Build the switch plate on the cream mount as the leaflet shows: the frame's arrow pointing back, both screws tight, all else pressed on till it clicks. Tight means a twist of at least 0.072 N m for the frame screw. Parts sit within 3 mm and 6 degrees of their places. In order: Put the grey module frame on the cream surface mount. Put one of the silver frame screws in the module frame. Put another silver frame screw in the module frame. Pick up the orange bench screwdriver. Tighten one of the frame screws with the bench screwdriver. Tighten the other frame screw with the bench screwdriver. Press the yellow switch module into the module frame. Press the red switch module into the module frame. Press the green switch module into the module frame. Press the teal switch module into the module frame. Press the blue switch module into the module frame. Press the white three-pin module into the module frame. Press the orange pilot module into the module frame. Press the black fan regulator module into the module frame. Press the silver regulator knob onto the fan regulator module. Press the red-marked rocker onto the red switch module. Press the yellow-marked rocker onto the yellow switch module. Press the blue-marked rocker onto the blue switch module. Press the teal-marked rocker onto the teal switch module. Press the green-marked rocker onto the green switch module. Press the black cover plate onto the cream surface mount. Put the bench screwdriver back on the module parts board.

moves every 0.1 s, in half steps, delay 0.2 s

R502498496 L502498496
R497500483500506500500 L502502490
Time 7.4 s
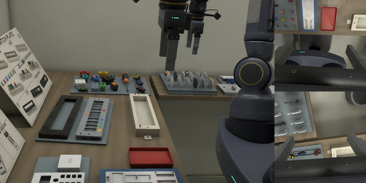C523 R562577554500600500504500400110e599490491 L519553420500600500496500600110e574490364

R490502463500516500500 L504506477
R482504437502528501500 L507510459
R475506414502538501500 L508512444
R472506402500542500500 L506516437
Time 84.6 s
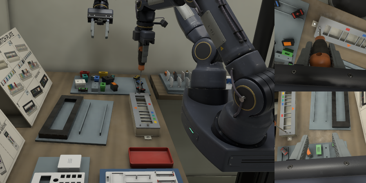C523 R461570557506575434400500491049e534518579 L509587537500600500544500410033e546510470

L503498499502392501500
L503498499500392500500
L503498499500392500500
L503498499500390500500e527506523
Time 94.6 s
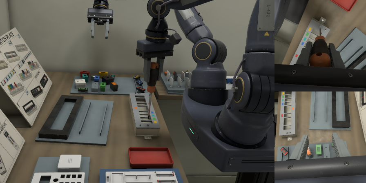C523 R461570557506575434400500491049e534518579 L515582467500600500418500443033e587492459

L501518498
L501516498
L501512498
L503510499
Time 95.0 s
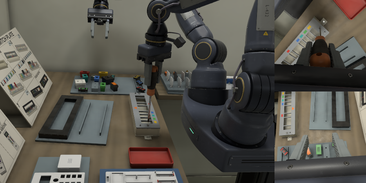C523 R461570557506575434400500491049e534518579 L515586467500600500428500431033e586493461

L503508499
L503508497500508500500
L502504496500546500500e484484462
L501502498501586503500
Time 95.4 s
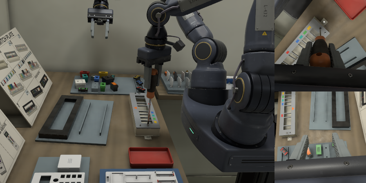C523 R461570557506575434400500491049e534518579 L515588467501600500427501431033e585494462

L501502498502606501500
L501502498502610501500
L503502499502612501500
L503502499502612501500
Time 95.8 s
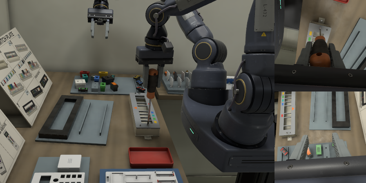C523 R461570557506575434400500491049e534518579 L515588467501600500401501486033e581490453

L503502499502610501500
L503502499502612501500
L503502499502610501500
L503502499500612500500
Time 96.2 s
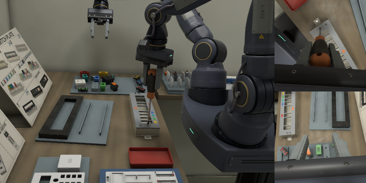C523 R461570557506575434400500491049e534518579 L515588467500600500422500563033e576488442

L503502499500610500500e481498474
L503502497502614501500
L503502497502614501500
L503502497500610500500
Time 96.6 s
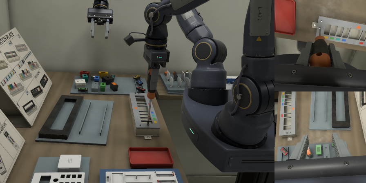C523 R461570557506575434400500491049e534518579 L515588468500600500493500600033e572487434

L503502499500610500500
L503502497500612500500
L503502497500612500500e487504485
L503502497500612500500
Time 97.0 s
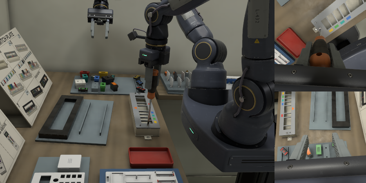C523 R461570557506575434400500491049e534518579 L516588468500600500567500574033e569487428

L503502497500610500500
L502502496500610500500
L502502496500614500500
L502502496500610500500
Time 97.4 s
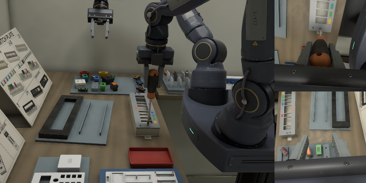C523 R461570557506575434400500491049e534518579 L516588467500600500600500501033e566488424

L502502496499610502500
L502500496499604502500
L502494496500568500500e498500495
L502486496500518500500
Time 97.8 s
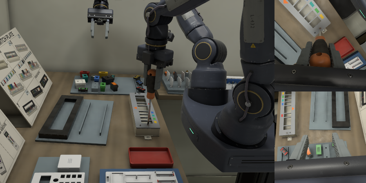C523 R461570557506575434400500491049e534518579 L516588467500600500570500428033e563489419

L503488499499460502500
L503494499499414502500
L503498499500394500500
L503498499501394498500
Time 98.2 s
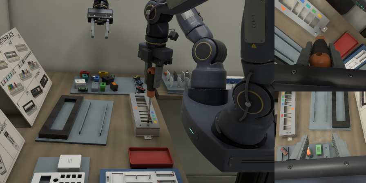C523 R461570557506575434400500491049e534518579 L516586467500600500572500430033e563489419

L503500499501390498500
L503500499500392500500
L503498499500392500500
L503498499500394500500e515496524
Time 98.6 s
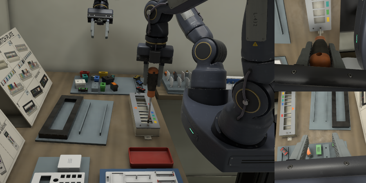C523 R461570557506575434400500491049e534518579 L516586467500600501600500503033e566488421

L503498499500392500500
L503498499500390500500
L503498499500392500500
L501500498500392500500
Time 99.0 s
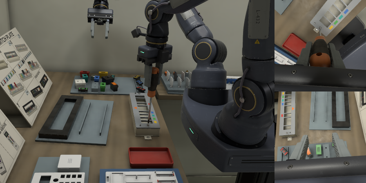C523 R461570557506575434400500491049e534518579 L516586468500600500567500574033e569487426

L500500500500390500500
L501498498500392500500e516500532
L503498499500390500500
L503498499500392500500
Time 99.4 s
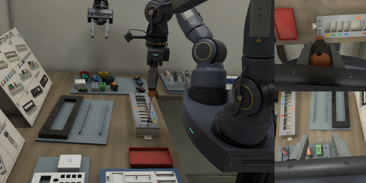C523 R461570557506575434400500491049e534518579 L515586468500600500493500600033e571487430

L501498498500392500500
L501498498500394500500
L502498496502392501500
L502500496500390500500e523506546
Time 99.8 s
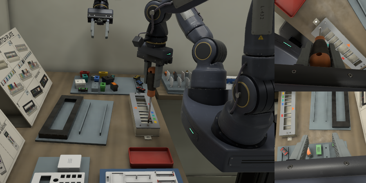C523 R461570557506575434400500491049e534518579 L515586468500600500424500565033e575487437

L502500496500392500500
L503498499500394500500
L503498497500394500500
L502500496500400500500e523520565
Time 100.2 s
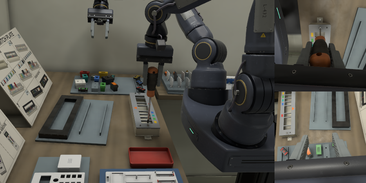C523 R461570557506575434400500491049e534518579 L515586467500600500401500489033e580488446

L502506496500436500500
L503510499499478502500
L503510499
L501506498500500500500
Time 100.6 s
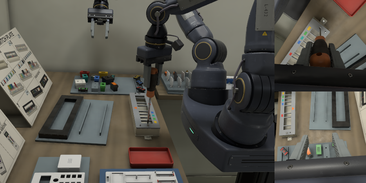C523 R461570557506575434400500491049e534518579 L515587467500600500423500436033e584491457

hold
hold
hold
L503502499501546503500
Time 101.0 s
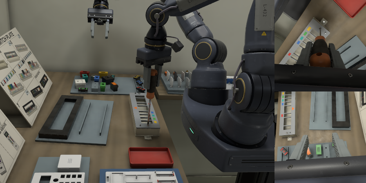C523 R461570557506575434400500491049e534518579 L515588467501600500424501435033e583492458

L503502499501590503500
L501502498502608501500
L501502498502610501500
L501502498502610501500
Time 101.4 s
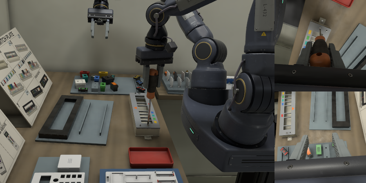C523 R461570557506575434400500491049e534518579 L515588467500600500404500472033e582490453

L503502499502612501500
L503502499502614501500
L503502499502612501500
L503502499502610501500
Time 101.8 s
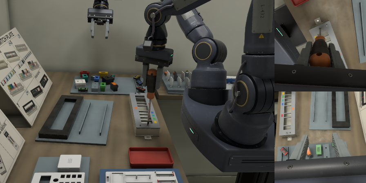C523 R461570557506575434400500491049e534518579 L515588467500600500413500550033e576488443

L503502499502612501500e483500470
L503502497502610501500
L503502499502610501500
L503502497500612500500
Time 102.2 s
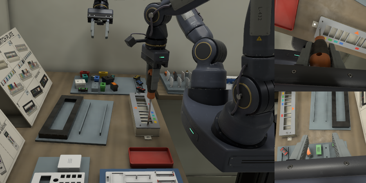C523 R461570557506575434400500491049e534518579 L515588468500600500475500597033e572487435

L503502497500610500500
L503502497500610500500
L503502497500612500500
L503502497500612500500e488502483
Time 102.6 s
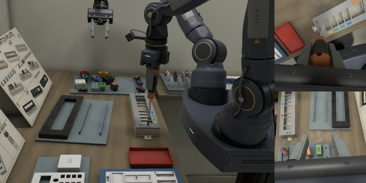C523 R461570557506575434400500491049e534518579 L515588468500600500553500585033e569487429

L503502497500614500500
L503502497500612500500
L502502496500610500500
L502502495500610500500
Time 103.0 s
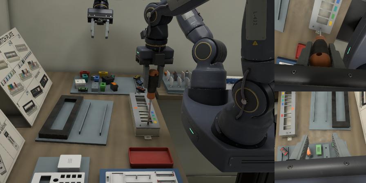C523 R461570557506575434400500491049e534518579 L516588468500600500598500520033e566488424

L502502495500612500500
L502502496499608502500
L502500496499602502500e491502491
L502494496500568500500
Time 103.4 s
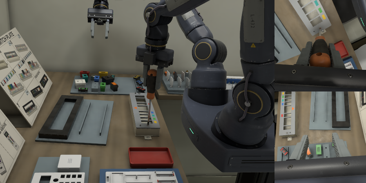C523 R461570557506575434400500491049e534518579 L516588467500600500587500451033e563489420

L502488496500520500500
L503488499499460502500
L503494499499416502500
L503498499500396500500
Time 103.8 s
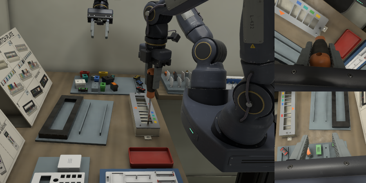C523 R461570557506575434400500491049e534518579 L515587467500600500559500419033e562489418

L503498499500392500500
L503498499500392500500
L503500499500392500500
L503500499500390500500e513496524
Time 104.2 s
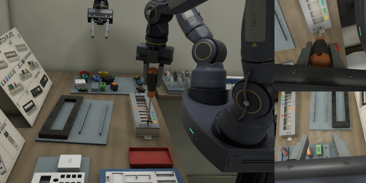C523 R461570557506575434400500491049e534518579 L516587467500600500598500482033e565488420

L503498499500392500500
L502498501500390500500
L501498498500392500500
L501498498500392500500
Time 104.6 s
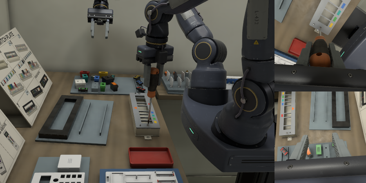C523 R461570557506575434400500491049e534518579 L516587467500600500581500559033e567487424

L503498499502392501500e515498524
L503500499500390500500
L503500499500392500500
L501498498500394500500
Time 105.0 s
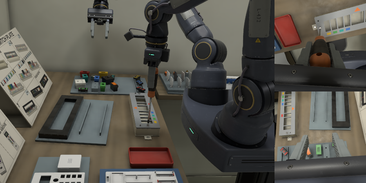C523 R461570557506575434400500491049e534518579 L515587468500600500513500599033e570487429

L501498498500390500500
L501498498500390500500e519502535
L501498498500390500500
L501498498500392500500
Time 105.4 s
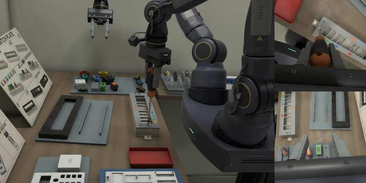C523 R461570557506575434400500491049e534518579 L515587468500600500438500578033e573487434

L502500496500390500500
L502500496500390500500
L503498497500392500500e525510551
L503498497499392502500
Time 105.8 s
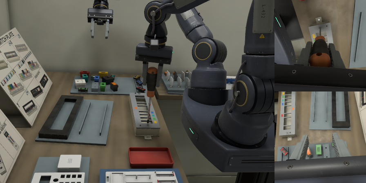C523 R461570557506575434400500491049e534518579 L515587467501600500400501509033e577487442

L503500497499398502500
L501504498500438500500
L501508498
L502508496500496500500
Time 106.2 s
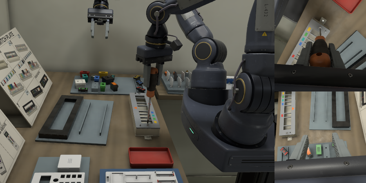C523 R461570557506575434400500491049e534518579 L515587467500600500421500439033e583490453

L503508497
hold
hold
L503506497500492500500
L503504497500486500500
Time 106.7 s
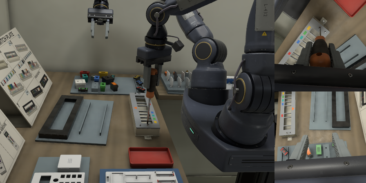C523 R461570557506575434400500491049e534518579 L515587467500600500424500435033e583491455

L503496497500494500500
L503486497500510500500
L503472499500532500500
L503464499500548500500
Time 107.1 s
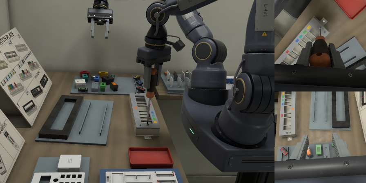C523 R461570557506575434400500491049e534518579 L515587467500600500428500431033e583491456

L503462499500556500500
L503464497500558500500
L503486497500552500500
L503510499500544500500
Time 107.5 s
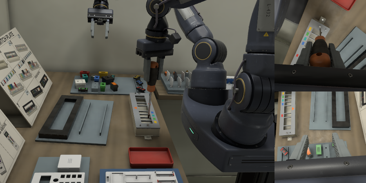C523 R461570557506575434400500491049e534518579 L515581467500600500410500456033e584489448

L503522499500532500500
L503518499500522500500
L503510497
hold
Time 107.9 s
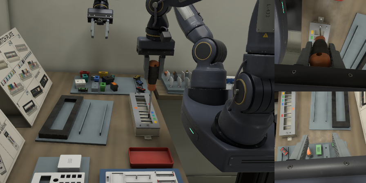C523 R461570557506575434400500491049e534518579 L515581467500600500401500488033e582488444

hold
hold
L501498498500462500500
L501498498500424500500
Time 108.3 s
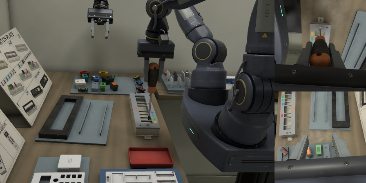C523 R461570557506575434400500491049e534518579 L516583467500600500400500492033e581488444

L503498499500408500500
L503500499499410502500
L503508499499444502500
L503514499
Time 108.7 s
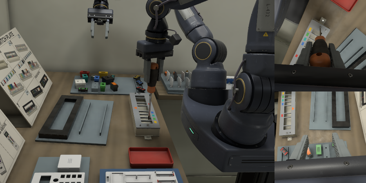C523 R461570557506575434400500491049e534518579 L515583467501600500418500443033e583489450

L501516498
L501514498
L501512498
L503512499
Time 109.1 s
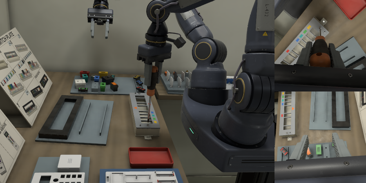C523 R461570557506575434400500491049e534518579 L515586467500600500429500430033e584491455

L503510499
L503508499502506501500
L501504498502542501500
L501504498502584501500
